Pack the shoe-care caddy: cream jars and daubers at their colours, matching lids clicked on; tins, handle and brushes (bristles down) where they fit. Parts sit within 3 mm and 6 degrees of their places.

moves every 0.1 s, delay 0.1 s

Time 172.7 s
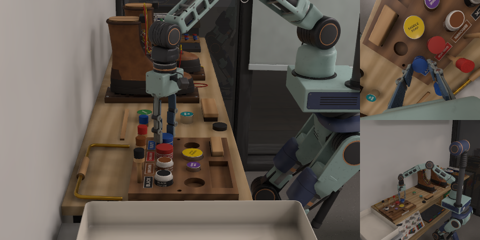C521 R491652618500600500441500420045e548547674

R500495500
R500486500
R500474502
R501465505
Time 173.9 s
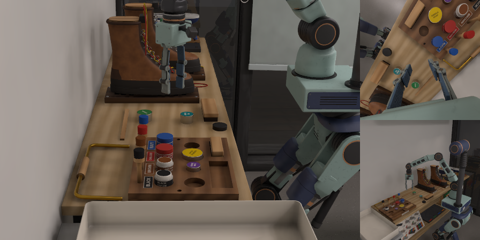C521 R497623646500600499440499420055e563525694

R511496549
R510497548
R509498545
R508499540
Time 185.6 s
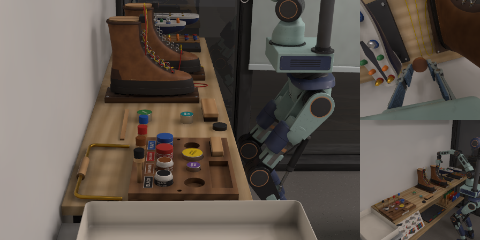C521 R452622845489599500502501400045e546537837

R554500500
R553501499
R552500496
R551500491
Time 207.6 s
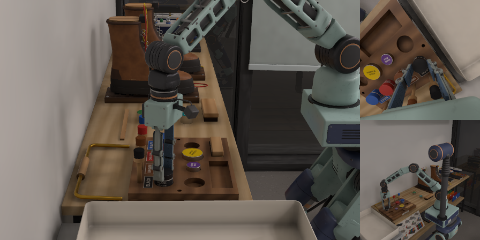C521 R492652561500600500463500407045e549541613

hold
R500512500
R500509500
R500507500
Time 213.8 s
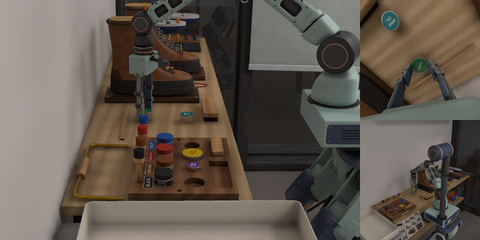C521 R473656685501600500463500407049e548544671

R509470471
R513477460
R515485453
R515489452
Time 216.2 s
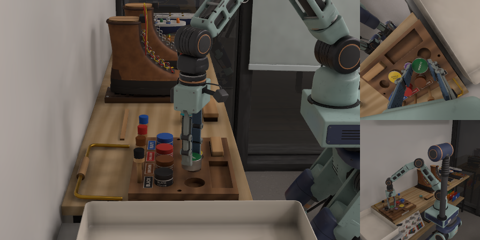C521 R510645566501600501463501407049e561528618

R502511494e493506498
R501507499
R500503501
hold
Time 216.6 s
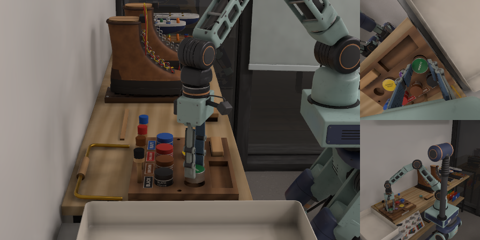C521 R511649561500600501463501407049e559530616

hold
hold
R500501500
R500503500
R500504499
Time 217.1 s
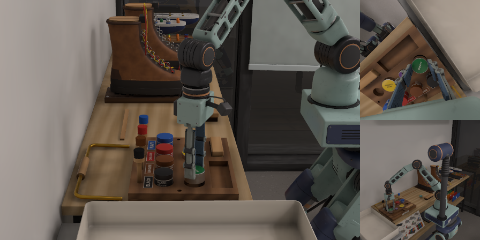C521 R511650562500600500463501407049e559530616

R500504499
R500504500
R500505500
R500505500
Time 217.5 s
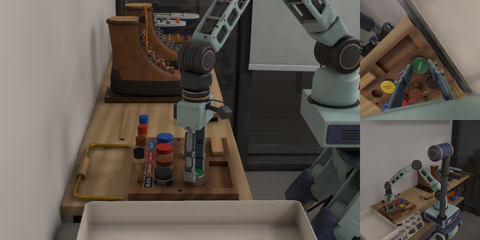C521 R511652561500600500463501407049e558531615

R500505500
R500504500
R500504500
R500505500
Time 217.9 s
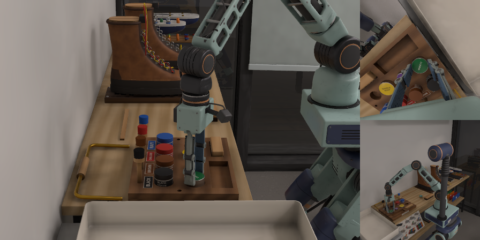C521 R511654561500600500463501407049e557532615

R500505500
R500503500
hold
hold
R500501500500500500511
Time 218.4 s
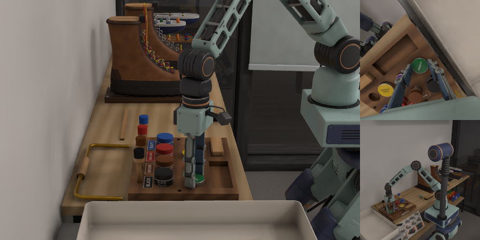C521 R511656561500600500463501407049e557533614

R500499500
R500494500
R500487502
R500480511
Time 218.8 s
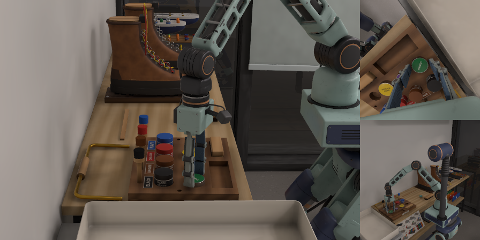C521 R511654561500600500463501407060e557532614

R499477523
R499483537
R499490547
R499495550
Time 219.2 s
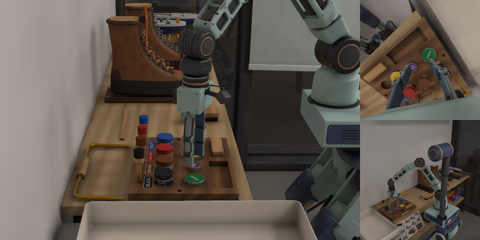C521 R511646574500600500463500407060e562526622

R498496551500500500496
R499497551
R499498551
R498499552
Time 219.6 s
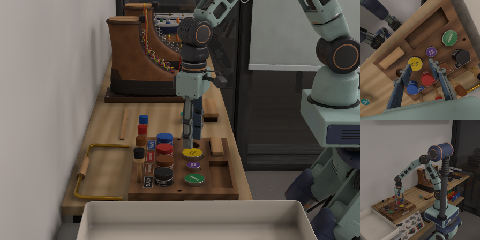C521 R510644597500600500463500407056e568520632

R498499550e507495521
R499500551
R499500551
R498500551
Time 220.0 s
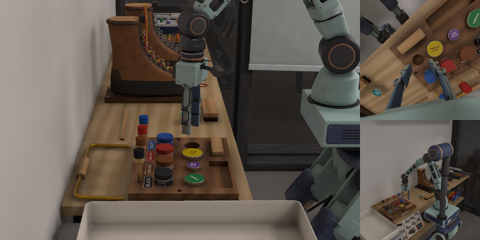C521 R510644619500600499463500407056e572517642

R498500551
R499500550
R499501552
R498501552
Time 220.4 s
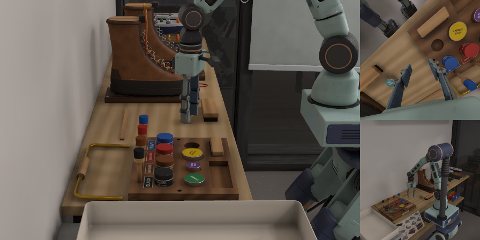C521 R509644642500600499463500407056e575516649

R498502552
R499503551
R499503551
R498504548e497507521
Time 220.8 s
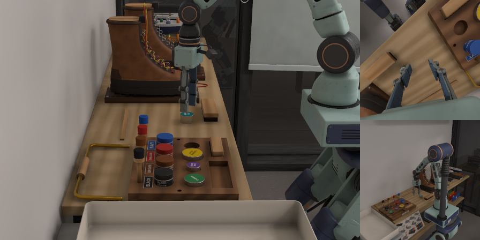C521 R508645664500600499463500407056e575518657

R498506541
R499508530
R500507518501500500500
R500504508
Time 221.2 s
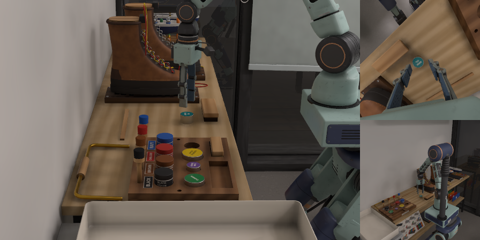C521 R508648680501600499463499407056e573521665

hold
hold
hold
R500505500
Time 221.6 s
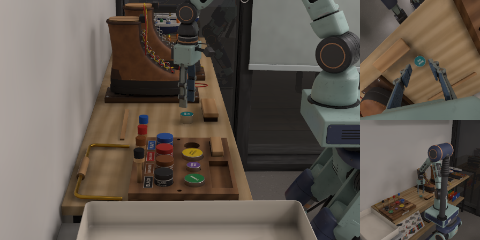C521 R508648682501600500463500407056e572521666

R500511501
R500518501
R499523500
R500520500
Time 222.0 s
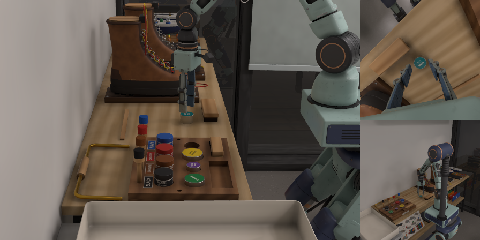C521 R508654682501600500463500407056e570523667

R500513500
R500506500
hold
hold
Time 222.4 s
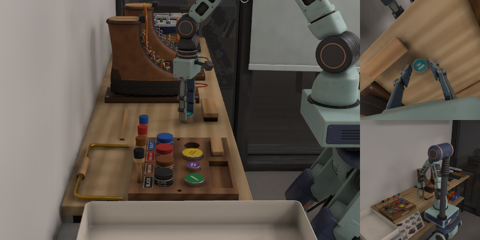C521 R507659682501600500463500407056e567526669

R500500500500500500479
R500500500
hold
hold
hold
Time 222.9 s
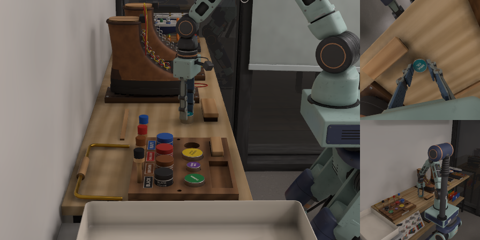C521 R507659682501600500463500407043e567526669

hold
R500500500500500500492
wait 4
R500493500
R500484499
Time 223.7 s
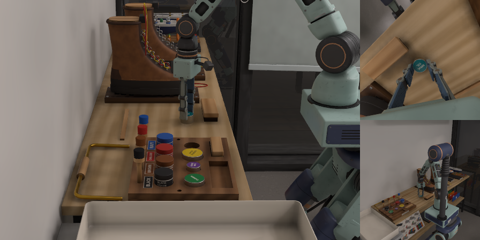C521 R508659682501600500463500407042e567526669

R501473492
R501467483
R501471468
R502480455
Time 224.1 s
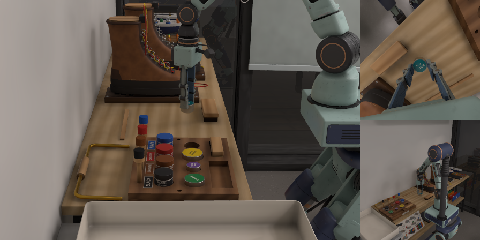C521 R508647676500600500463500407042e572521664

R502488448
R502493446
R502497446
R502500448
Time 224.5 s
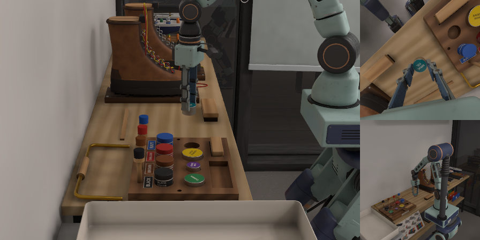C521 R509642654501600501463501407042e576516654

R503502447e497500487
R503503447e495501488
R502506449
R502509453
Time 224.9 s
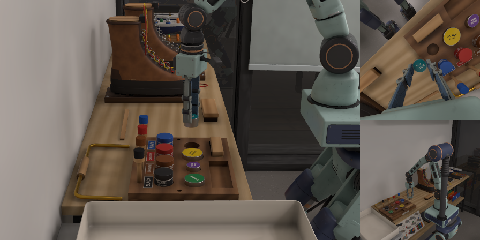C521 R510643630501600501463501407042e575516647

R501512466
R501513481
R500511493
R500507498
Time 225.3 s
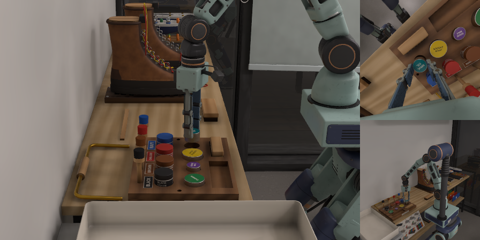C521 R511648617501600500463501407042e570518642

R500503500
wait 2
R500500501
R500502501
R500504501
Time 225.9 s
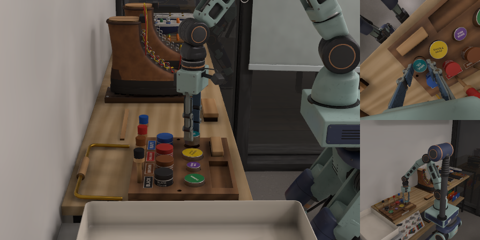C521 R511650617501600500463500407042e569519642

R500505500
R500505500
R500505500
R499505500
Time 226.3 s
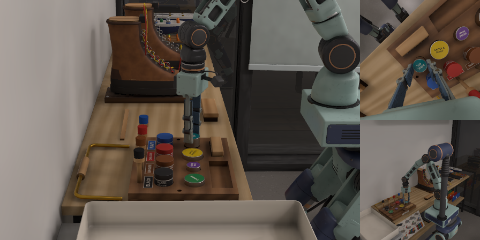C521 R511652618501600500463500407042e568520642

R500505500
R500505500
R500504500
R500504500
